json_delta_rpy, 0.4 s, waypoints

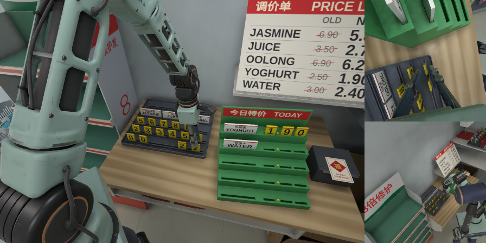R 445 194 84, 9 -8 -99, -72 -70 -1, 26. Base. Camera 155 -230 658, 36 64 -68, 85 -53 -5

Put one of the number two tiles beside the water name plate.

{"arm": {"position": {"x": 0.0, "y": 0.0, "z": -25.3}}}
